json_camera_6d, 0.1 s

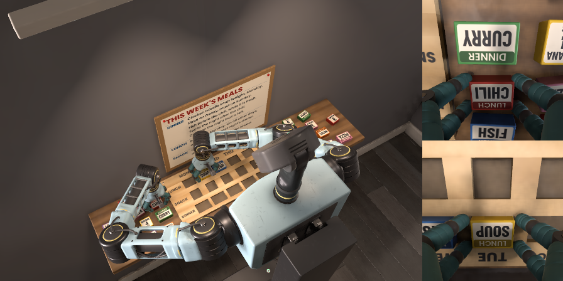R -29 135 1659, 2 58 81, -87 42 -27, 52, tips 19 -34 131, 19 34 131, -19 34 131, -19 -34 131. L -219 248 1595, 3 58 81, -87 42 -27, 44, tips 19 29 131, 19 -32 131, -19 -31 131, -19 30 131. Base. Camera 1461, -3 -58 -82
{"right": {"position": [-0.029, 0.135, 1.659], "rotation": [0.497, 0.699, -0.514, -0.867, 0.417, -0.271], "gripper": 0.052, "thumb": [0.019, -0.034, 0.131], "index": [0.019, 0.034, 0.131], "middle": [-0.019, 0.034, 0.131], "ring": [-0.019, -0.034, 0.131]}, "left": {"position": [-0.219, 0.248, 1.595], "rotation": [0.501, 0.696, -0.514, -0.865, 0.421, -0.273], "gripper": 0.044, "thumb": [0.019, 0.029, 0.131], "index": [0.019, -0.032, 0.131], "middle": [-0.019, -0.031, 0.131], "ring": [-0.019, 0.030, 0.131]}, "base": [0.000, 0.000, 0.000]}

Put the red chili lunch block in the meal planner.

{"right": {"position": [-0.029, 0.134, 1.657], "rotation": [0.497, 0.699, -0.514, -0.867, 0.417, -0.272], "gripper": 0.052, "thumb": [0.019, -0.035, 0.131], "index": [0.019, 0.034, 0.131], "middle": [-0.019, 0.034, 0.131], "ring": [-0.019, -0.034, 0.131]}, "left": {"position": [-0.219, 0.247, 1.593], "rotation": [0.501, 0.696, -0.514, -0.865, 0.421, -0.273], "gripper": 0.029, "thumb": [0.019, 0.012, 0.127], "index": [0.019, -0.005, 0.123], "middle": [-0.019, -0.005, 0.123], "ring": [-0.019, 0.005, 0.123]}, "base": [0.000, 0.000, 0.000]}
